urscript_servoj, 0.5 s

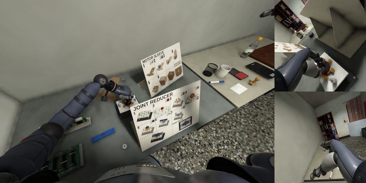R joints 47 86 -6 131 35 -93 119, 470 -468 585, 91 -5 -40, 8 -95 31, 96, tips 15 -12 123, 21 106 124, 4 106 125, -13 107 122, -28 104 102. L joints 37 26 -43 93 74 -74 -46, 491 42 95, -1 -10 -100, -5 99 -10, 9, tips 15 -34 124, 24 -57 126, 6 -59 125, -10 -43 56, -22 -42 51. Torso joints 671. Base. Camera 125 -5 654, 62 -4 -79, -6 -100 0
servoj([0.8202, 1.5078, -0.1054, 2.2918, 0.6127, -1.6276, 2.0802]) # right
rq_move(0) # right
set_thumb([0.015, -0.012, 0.123]) # right
set_index([0.021, 0.106, 0.124]) # right
set_middle([0.004, 0.106, 0.125]) # right
set_ring([-0.013, 0.107, 0.122]) # right
set_little([-0.028, 0.104, 0.102]) # right
servoj([0.6526, 0.4484, -0.7571, 1.6242, 1.2956, -1.2978, -0.8024]) # left
rq_move(231) # left
set_thumb([0.015, -0.034, 0.124]) # left
set_index([0.024, -0.057, 0.126]) # left
set_middle([0.006, -0.059, 0.125]) # left
set_ring([-0.010, -0.043, 0.056]) # left
set_little([-0.022, -0.042, 0.051]) # left
set_torso([0.671])
set_base([0.000, 0.000, 0.0000])

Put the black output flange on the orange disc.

servoj([0.8183, 1.5099, -0.1045, 2.2921, 0.6137, -1.6264, 2.0819]) # right
servoj([0.6669, 0.4528, -0.7513, 1.6477, 1.2992, -1.3144, -0.7722]) # left
rq_move(210) # left
set_thumb([0.015, -0.029, 0.125]) # left
set_index([0.024, -0.061, 0.126]) # left
set_middle([0.006, -0.064, 0.125]) # left
set_base([0.000, 0.000, -0.0002])
